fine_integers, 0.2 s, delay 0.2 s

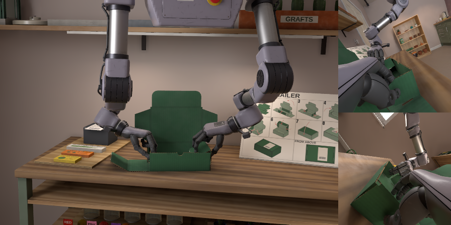R 178 -97 59, 27 32 -91, 3 94 35, 44, tips 15 19 124, 23 78 125, 5 77 125, -11 40 66, -27 37 59. L 177 113 44, -32 -36 -88, 16 89 -42, 0, tips 18 -47 121, 21 -58 126, 5 -55 127, -12 -43 56, -28 -41 51. Base. Camera -1402 272 495, 97 -14 -18, -14 -99 2
17770,-9691,5918,1149,28274,4975,4366,1499,1884,12439,2334,7845,12514,500,7655,12546,-1129,4001,6624,-2699,3735,5949,17654,11297,4448,-3227,-27816,5804,0,1751,-4706,12060,2143,-5839,12575,500,-5527,12746,-1173,-4252,5620,-2784,-4060,5075,0,0,0

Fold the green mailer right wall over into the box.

17651,-10367,5042,891,27428,4823,2230,1496,2643,12317,2334,7542,12514,500,7138,12428,-1129,4001,6324,-2699,3735,5737,17567,11130,3956,-3150,-27701,5838,0,1862,-6796,10994,1987,-3912,11752,500,-3711,11669,-1163,-4256,5613,-2761,-4053,5087,-14,6,0
